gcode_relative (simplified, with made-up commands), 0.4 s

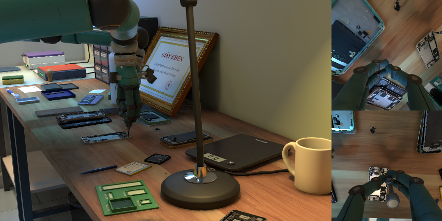R 518 -105 63, 1 0 -100, 9 -100 0, 3, tips 0 -9 145, 12 9 146, -12 13 145. L 563 42 38, -28 -12 -95, -70 -65 29, 0, tips 0 6 145, 12 -4 146, -12 -3 146. Base. Camera 71 -1256 391, 43 87 -25, 90 -45 -2

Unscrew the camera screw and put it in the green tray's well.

T1 G91 G1 X-0.2 Y-0.1 Z-2.2 A0.0 B0.0 C0.0 S0.0
T1 M100 (thumb) 0.0 -4.0 2.0
T1 M100 (index) 0.0 4.0 1.0
T1 M100 (middle) 0.0 3.0 2.0
